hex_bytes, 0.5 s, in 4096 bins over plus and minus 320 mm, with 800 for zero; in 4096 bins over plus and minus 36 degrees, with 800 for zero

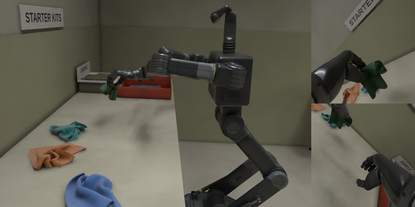R -48 400 1797, -9 100 -1, -99 -9 -10, 40, tips 15 19 124, 21 74 125, 4 74 125, -13 75 122, -28 77 109. L -240 366 1540, -67 74 -9, 73 67 10, 7, tips 16 -32 125, 21 -54 126, 4 -54 126, -13 -48 122, -27 -49 109. Base. Camera 602, 1 29 96, 100 -4 0

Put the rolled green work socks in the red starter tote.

80180080080080080095D8008008008008008008008008008008008008008008007FC7FE7FE800800800FFE80080080080080080080080080080080080080080080083A4C77C0
